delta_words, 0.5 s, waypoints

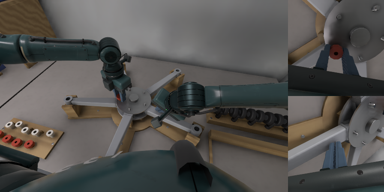R 60 426 305, -26 85 45, -80 -45 39, 2. L -99 422 365, 2 100 1, 75 -1 -66, 27. Base. Head 15 49. Camera 528, 0 75 66, 100 0 0

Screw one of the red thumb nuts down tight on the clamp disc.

R right 1 down 15 tipnear 1 open 5 L down 2 away 2 tipnear 1 ccw 31 open 10 B500500500
